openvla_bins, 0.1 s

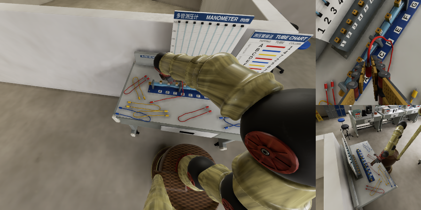R 94 -173 718, 26 3 97, 46 87 -15, 12. Base. Camera 748, 0 -50 -87

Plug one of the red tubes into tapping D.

139 123 125 138 135 110 0 128 128 128
